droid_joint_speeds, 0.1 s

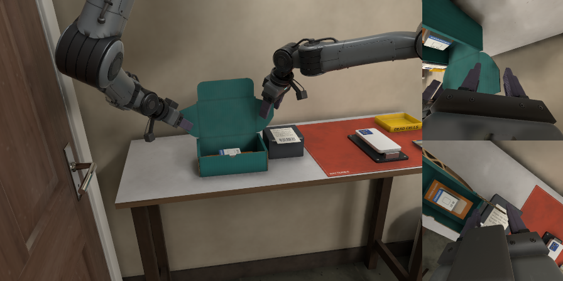R joints -3 17 -52 100 16 -62 -3, 364 -28 163, 43 14 -89, 63 -75 18, 59. L joints -21 30 -5 89 -32 -3 -3, 383 264 141, 61 -50 -62, 73 66 18, 51. Torso joints 752. Base. Camera -668 272 565, 90 -9 -43, -13 -99 -7

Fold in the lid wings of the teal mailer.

[0.03, 0.01, -0.30, -0.01, 0.48, 0.00, 0.02, 0.60, -0.22, -0.11, 0.06, 0.14, 0.18, -0.03, 0.00, 0.63, 0.000, 0.000, 0.000, 0.00]
